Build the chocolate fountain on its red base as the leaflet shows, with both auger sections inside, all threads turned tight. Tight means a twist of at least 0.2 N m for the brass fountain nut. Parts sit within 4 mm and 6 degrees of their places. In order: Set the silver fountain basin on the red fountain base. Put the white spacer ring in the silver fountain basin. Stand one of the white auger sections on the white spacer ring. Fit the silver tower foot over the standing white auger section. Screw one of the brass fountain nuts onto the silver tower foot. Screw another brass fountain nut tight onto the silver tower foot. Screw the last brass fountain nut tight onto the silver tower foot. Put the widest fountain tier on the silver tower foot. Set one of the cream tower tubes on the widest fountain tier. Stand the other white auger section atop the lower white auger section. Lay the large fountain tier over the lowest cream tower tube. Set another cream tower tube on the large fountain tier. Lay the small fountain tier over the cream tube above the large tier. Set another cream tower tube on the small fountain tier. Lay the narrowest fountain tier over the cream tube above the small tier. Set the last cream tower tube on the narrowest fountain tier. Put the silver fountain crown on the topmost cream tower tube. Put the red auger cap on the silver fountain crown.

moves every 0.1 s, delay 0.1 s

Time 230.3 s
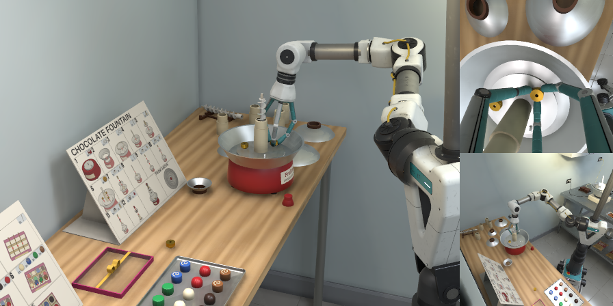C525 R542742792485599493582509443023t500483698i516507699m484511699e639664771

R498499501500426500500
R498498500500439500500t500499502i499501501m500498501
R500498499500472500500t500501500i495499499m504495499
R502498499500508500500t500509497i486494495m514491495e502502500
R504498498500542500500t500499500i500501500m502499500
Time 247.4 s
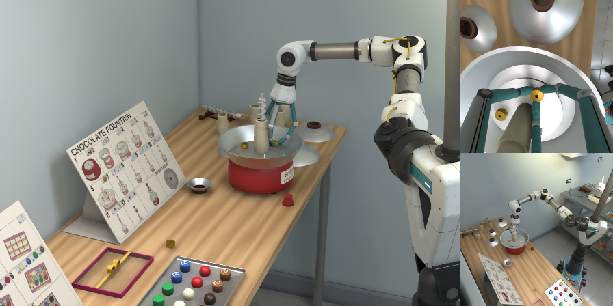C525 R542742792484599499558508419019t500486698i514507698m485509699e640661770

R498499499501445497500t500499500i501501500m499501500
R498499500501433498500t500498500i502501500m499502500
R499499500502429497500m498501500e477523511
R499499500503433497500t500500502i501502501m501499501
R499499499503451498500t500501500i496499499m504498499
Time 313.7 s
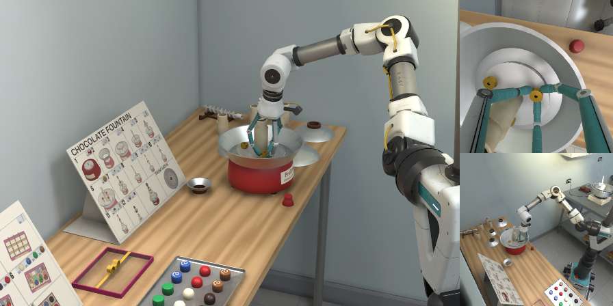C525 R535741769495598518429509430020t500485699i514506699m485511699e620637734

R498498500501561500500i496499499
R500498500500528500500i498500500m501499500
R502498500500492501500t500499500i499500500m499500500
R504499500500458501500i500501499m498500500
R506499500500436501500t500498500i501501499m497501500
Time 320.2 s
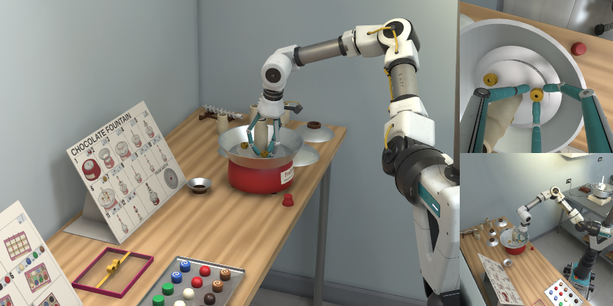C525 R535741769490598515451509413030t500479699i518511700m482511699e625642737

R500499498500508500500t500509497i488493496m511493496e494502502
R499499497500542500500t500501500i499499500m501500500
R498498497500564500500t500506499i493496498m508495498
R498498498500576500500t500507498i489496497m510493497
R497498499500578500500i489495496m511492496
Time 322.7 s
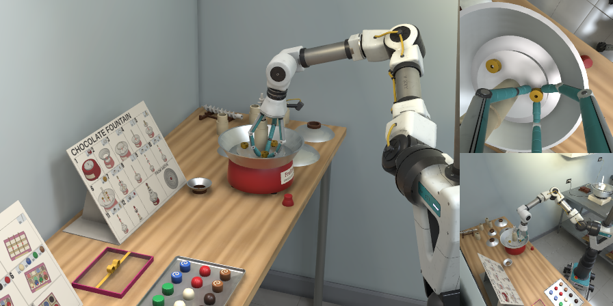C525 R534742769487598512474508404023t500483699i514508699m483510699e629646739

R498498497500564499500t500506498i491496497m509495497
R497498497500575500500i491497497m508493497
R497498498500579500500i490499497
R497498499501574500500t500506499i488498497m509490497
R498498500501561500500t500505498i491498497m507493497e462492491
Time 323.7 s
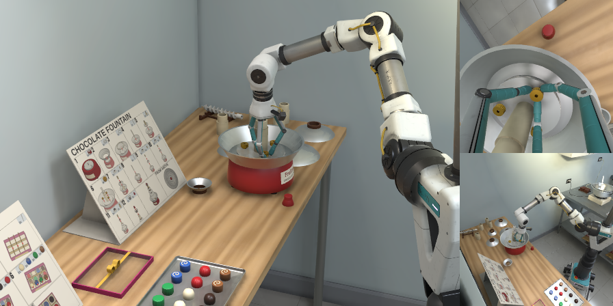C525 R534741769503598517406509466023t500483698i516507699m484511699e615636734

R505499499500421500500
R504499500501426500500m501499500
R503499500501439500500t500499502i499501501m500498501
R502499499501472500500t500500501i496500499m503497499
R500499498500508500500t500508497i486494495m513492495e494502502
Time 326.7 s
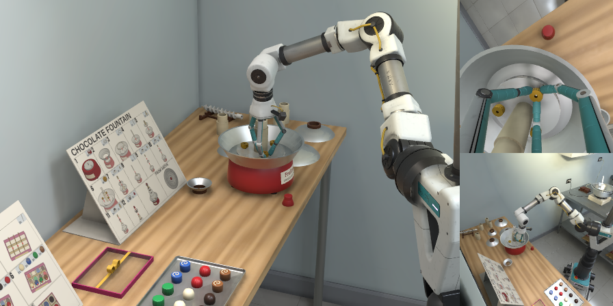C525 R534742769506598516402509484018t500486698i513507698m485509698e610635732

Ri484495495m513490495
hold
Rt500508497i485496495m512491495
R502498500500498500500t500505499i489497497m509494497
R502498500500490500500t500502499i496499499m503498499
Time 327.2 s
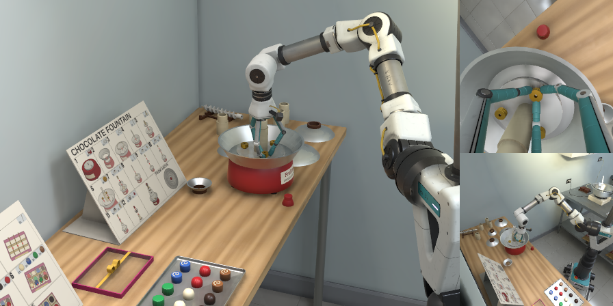C525 R534742769507599515401508490019t500485698i513507698m485509698e610635732

R502499500500478500500t500499500i501500500m500501500
R503499500500458500500t500499500i501500500m499501500
R504499500500440500500t500499500i501500500m499501500
R505499500500427500500
R505499500501422501500
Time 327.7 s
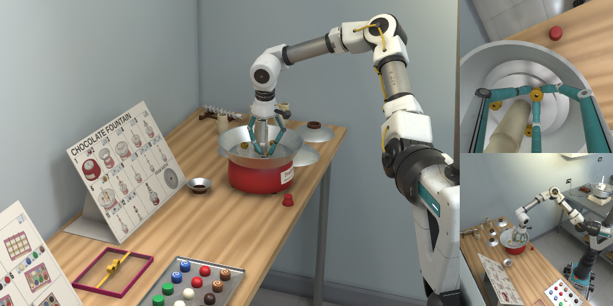C525 R534742769501599516410508457023t500483698i515508699m483510699e616638734

R504499500501427501500
R503499500501439501500t500499501i501501500m501499501
R501499499501472500500i497499500m502499500
R500499498500508500500t500507498i489494496m510494496
R499498497500542499500t500515495i479488492m520489492e477487494
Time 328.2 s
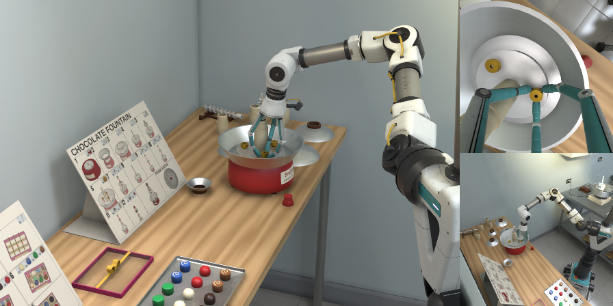C525 R534742769487598512475508404024t500482699i516509699m483510699e629647740

R498498497500564500500t500516494i478488490m521488491
R498497497500576500500t500508497i486494495m512493496
R498497498500579500500t500507498i487495496m510494497
R498497499500574500500t500508498i486494495m512493496
R498498499501561500500t500506498i489495496m510494496
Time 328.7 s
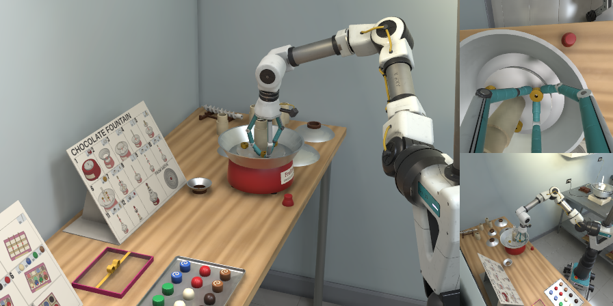C525 R534742769499599516416508446020t500485698i514507698m485509698e617639735

R500498499501528500500t500502499i496498499m503498499
R502498499500492501500t500499500i500500499m499500500e505508507
R504498499500458501500t500499500i501501500
R505498499500436501500m499500500
R505498499500424500500
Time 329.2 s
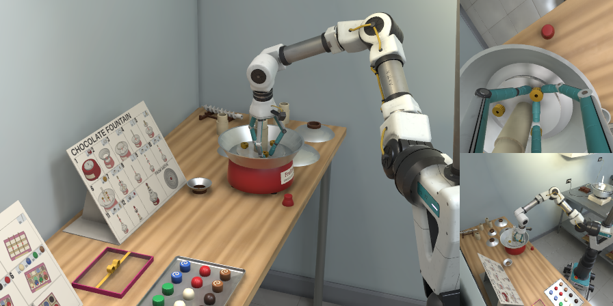C525 R534742769504599516404508475023t500483698i516509699m484509699e613636733

R504499499501421500500
R504499500501426500500
R503499500501439500500t500497502i499500501m499501501
R502499499500472500500t500504499i492496498m508496498e510519509
R500499498500508500500t500513496i482490494m518490494
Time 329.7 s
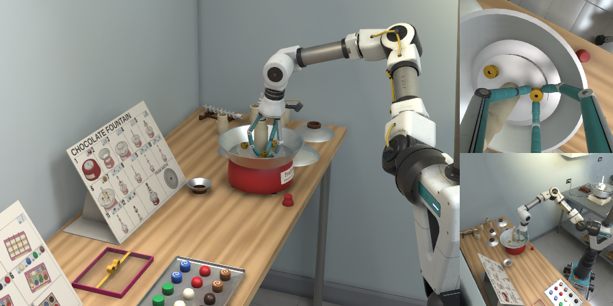C525 R534742769489599513466508406025t500482699i516509699m483509699e627646739

R499498498500542500500t500519493i476487490m524486490
R498498498500564500500t500511496i483492493m517490493
R498498498500575500500t500509498i485494495m514491495e457477488
R497498498500579500500t500507498i487495495m512491495
R498498499501574500500
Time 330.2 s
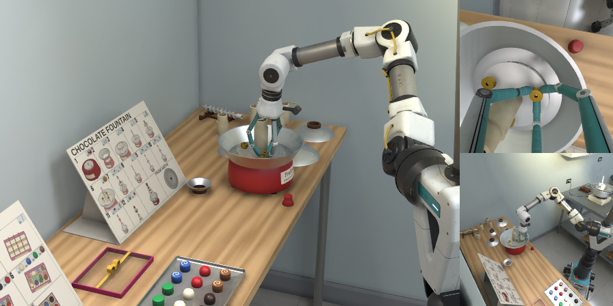C525 R534742769497599516423508437019t500485698i514506699m486509699e618639735

R498498500501561500500t500505499i490497497m509494497
R500498500501528500500t500502499i496499499m503498499
R502498500500492501500t500499500i500499500m499500500
R504498500500458501500t500499500i501500500m499501500
R505498500500436501500t500498500i501501500m498501500
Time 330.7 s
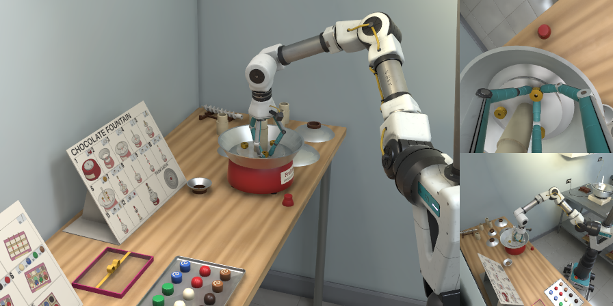C525 R534742769506599516401509486021t500484698i515507699m485509699e610636733

R505499499500425500500t500499500e541530520
R504499499500421500500
R504499499501426500500i499499499
R503499500501439500500t500500501i498500500m501499500
R502499499501472500500i496499499m503498499
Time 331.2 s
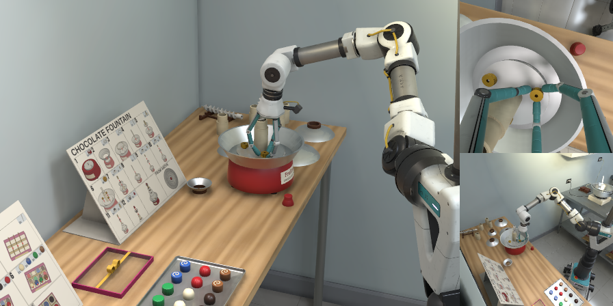C525 R534742769491599514451508413025t500482698i516508699m483510699e626645739

R500499498500508500500t500507498i489495497m511493497
R499499497500542500500t500514495i481489493m519489493
R498498497500564500500t500507498i489494497m511494497e466480490
R498498498500575500500t500506498i489497496m509493496
R497498499500578500500i489499497m508491497
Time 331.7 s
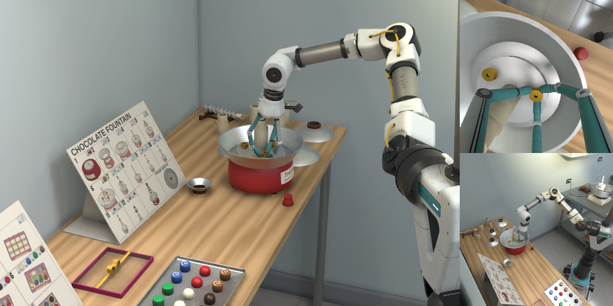C525 R534742769492599514445508417019t500485698i514505698m486510699e624643738

R498498500500567500500
R499498500501552500500i488499496
R500498500501532500500i487499496m509490496
hold
hold
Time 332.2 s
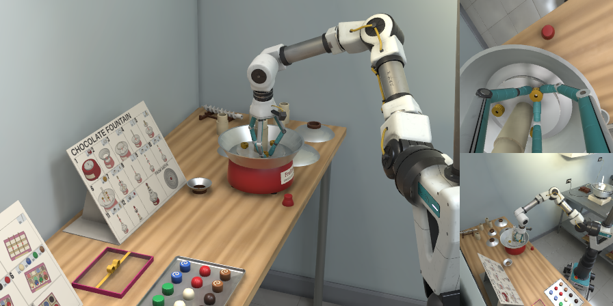C525 R534742769506599516402509484019t500485698i514506698m486510699e611636733

Rt500505499i488499497m508491497
R501498500500501501500
hold
Rt500504499i489500497m508492497
R502498501500498500500t500503499i492501498m505494498
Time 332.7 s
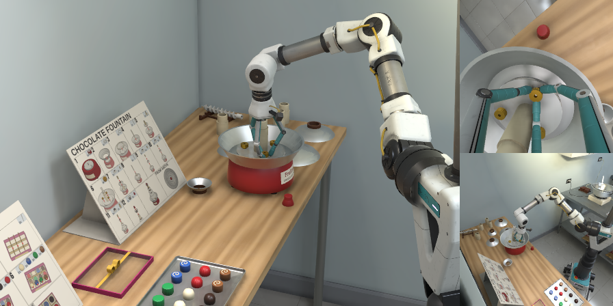C525 R534742769507599515401508490019t500484699i513506699m485509699e610636733

R502498501500490500500t500501499i497500499m502498499
R503498501500478500500t500499500i501500500m500501500
R504499500500458500500t500499500i501500500m499501500
R505499500500440500500t500498500i501500500m498501500
R505499499500427500500
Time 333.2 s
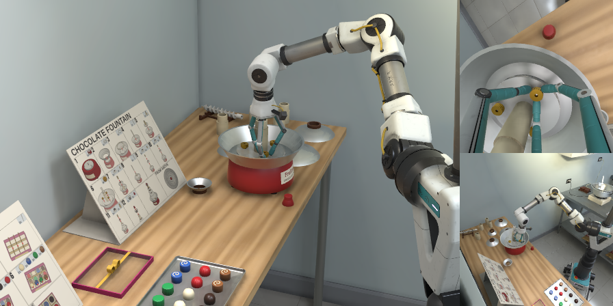C525 R534742769503599516407508465024t500483698i516509699m484510699e616638735

R505499500500422501500t500499500
R504498500501427501500e535535519
R503499500501439500500t500500501i499501500m501499500
R501499499501472500500i497500499m503498499
R500499498500508500500t500507498i489495496m511494496
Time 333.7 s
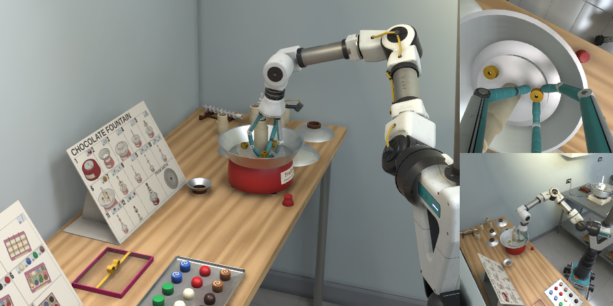C525 R535742769489599512466508406025t500481699i516508699m482510699e628647740

R499498497500542500500t500514495i481489493m520489493
R498498497500564500500t500516494i477487491m523487491
R498498498500575500500t500512496i480490493m519488493e459477488
R498498499500579500500t500511496i481491493m517488493
R498498500500574500500i482491493m516488493
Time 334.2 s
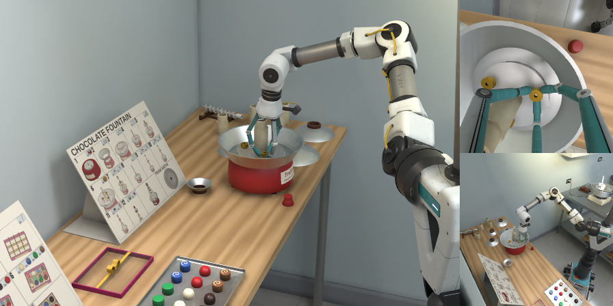C525 R534742769496599515429508430019t500485698i513507698m486510698e621641737

R499498500500561500500t500508497i486493495m512491495
R501498500501528500500t500502500i495498499m504497499
R503498500500492500500t500499500i500501500m500501500
R504498499500458500500t500499500i500501500m499501500
R505498499500436500500e535523517
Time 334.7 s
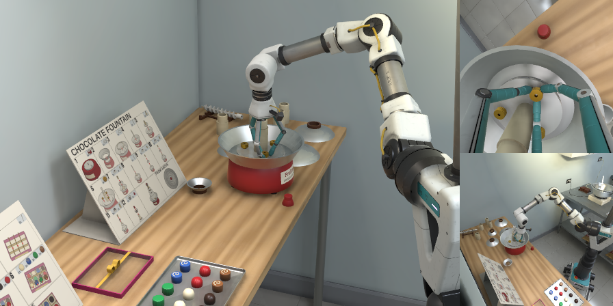C525 R534742769505599515402508481022t500484698i516508699m485510699e613637734

R505499500500425501500
R504499500501421501500
R504499500501426501500
R503499500501439500500t500499502i501501501m498500501
R501498499501472500500t500500501i497498499m502498500
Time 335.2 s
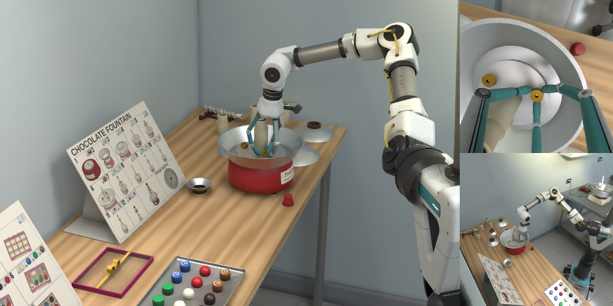C525 R534742769491599513451507413024t500483698i515509699m483511699e626645739

R500499498500508500500t500508498i487492495m512492496
R499499497500542500500t500517494i477487491m523486491e478488495
R498498497500564500500t500515495i479489492m520488492
R498498498500576500500t500511496i482493494m516490494
R497498499500579500500t500509497i485495495m513491495
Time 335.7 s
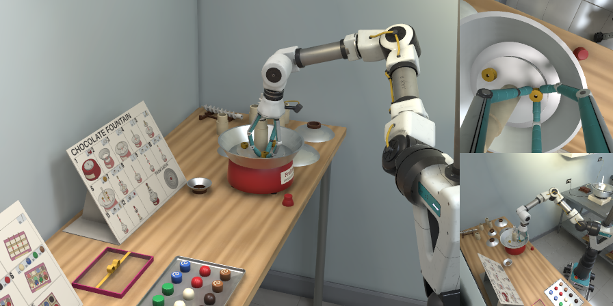C525 R534742769492599514445508417018t500485698i513505698m486509698e624644739

R498498499500574500500t500507498i486496496m511491496
R498498500500561500500t500504499i490497498m507494498
R500498500500528500500t500502499i497499499m503498499
R502498500500492500500t500500499i500500499m500501500e504508506
R504498500500458501500t500499500i500500499m499501500
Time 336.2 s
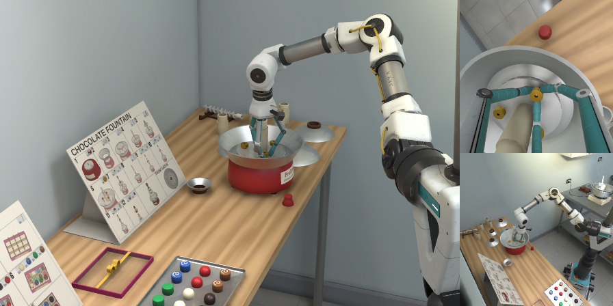C525 R534742769507599514401508489020t500484698i515506699m486510699e611637734

R505499499500436501500t500499500i500501500m498501500
R505499500501424501500
R504499499501421500500i500499500
R503499500501426500500
R502499500501439500500t500499501i500501500m501498500
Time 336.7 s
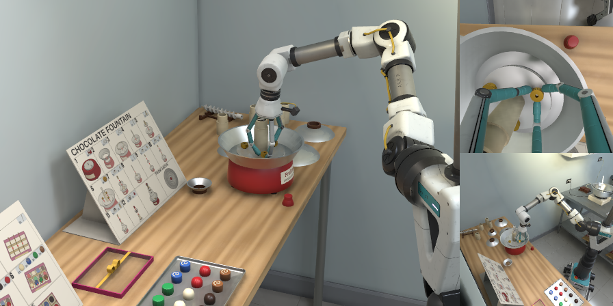C525 R534742769494599514435507425024t500483698i517508699m483511699e623643738

R501499499501472500500i496500499m502497499
R501498498500508500500t500508498i487494496m512492496e495502502
R500498497500542500500t500516494i478488491m521488491
R499498497500564500500t500516494i478488491m522488491
R498498498500576500500t500513496i480491493m518489493
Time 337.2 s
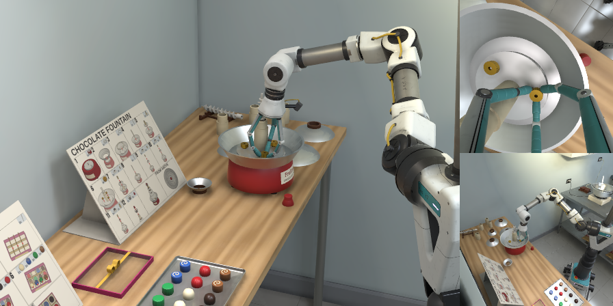C525 R534742769490599512461507408019t500484698i514506698m485509698e627647740

R497497498500578500500t500509498i484495495m513489495
R498498499500567500500t500509497i482497494m513486494e462488491
R499498499500552500500t500508497i483498494m510486495
R500498500501532500500t500506498i485500496m509488496
Ri486500496m508489496
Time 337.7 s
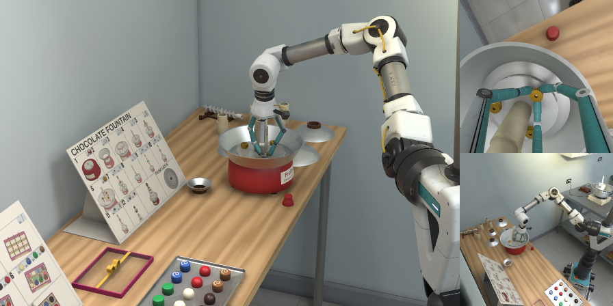C525 R534742769505599514402508480018t500485698i514505698m486510698e612638734

Rt500506498i487500496
R501498500500502501500
hold
Ri486499496m510489496
R501498501500498500500t500505499i489500497m508492497
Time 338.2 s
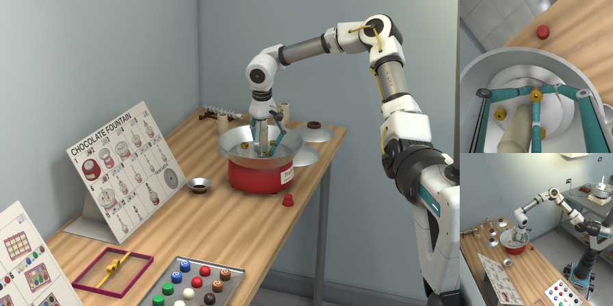C525 R534742769506599514401508490019t500485698i513506698m485509698e611637734

R502498501500490500500t500502499i496500499m503497499
R502498501500478500500t500499500i501500500m500501500
R503498500500458501500t500499500i501500500m499501500
R504498500500440501500m499501500
R505498499500427500500
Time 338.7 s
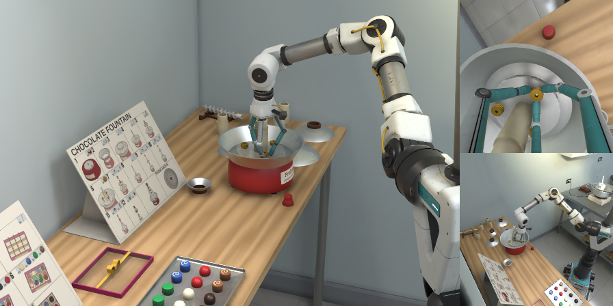C525 R534742769504599515404508472023t500483698i516508699m484509699e614639735

R505499500501422500500i499498499
R504499500501427500500m501500500
R503499500501439500500t500499502i500502501m501499501e524531515
R502499499501472500500t500500501i497500500m502499500
R501499498500508500500t500507498i489494497m511494497
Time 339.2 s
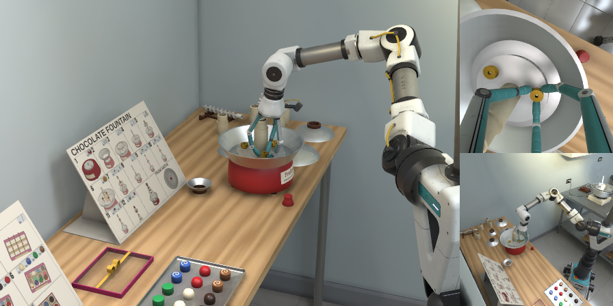C525 R534742769490599512466507406024t500483699i516508699m483510699e627647740

R499498497500542500500t500501500i499500500m502499500
R498498497500564500500t500498501m502499500
R498498498500575500500
R498499499500579500500
R498498499500574500500m502498500
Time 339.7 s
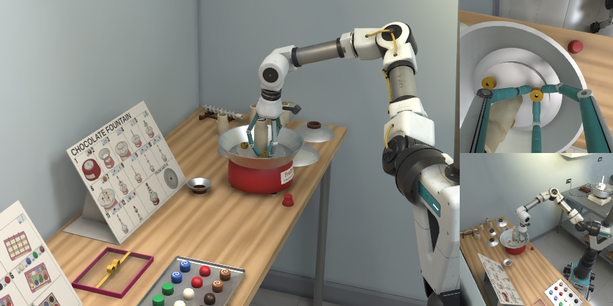C525 R534742769496599515429508430023t500483700i515509699m484510700e621643738

R498499499500561500500t500497500i502502501m500499500e466493493
R500499499500528500500i502502500m499499499
R502498499500491501500m498500499
R503498499500458501500m498501500
R504498499500436501500
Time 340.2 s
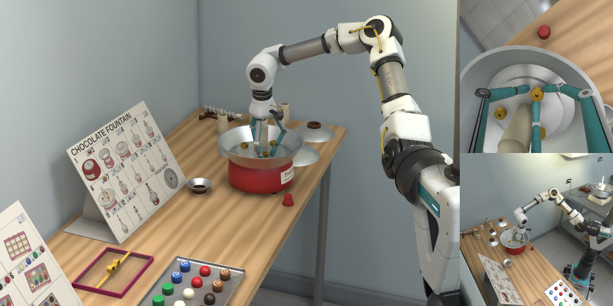C525 R534742769505599514402508481028t500480700i518511700m483509699e614639735

R504499499501425500500
R504499499501421500500m500501500
R504499500501426500500
R503499500501439500500t500503500i497498500m503499500
R502499499500472500500t500504499i496497499m504497499e510517509
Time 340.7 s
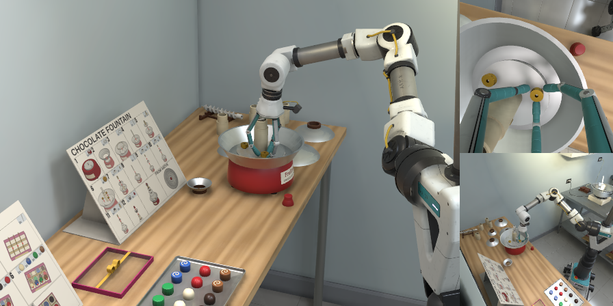C525 R534742769492599513451507413029t500480700i518511700m482510700e625646739

R500499498500508500500t500510497i488493496m512493496
R499498498500542500500t500516494i481489492m520489492
R499498498500564500500t500499501i500501501m501500501
R498498498500576500500t500497501m499499501
R498498498500579500500t500500501i497499499m502497499e458482488
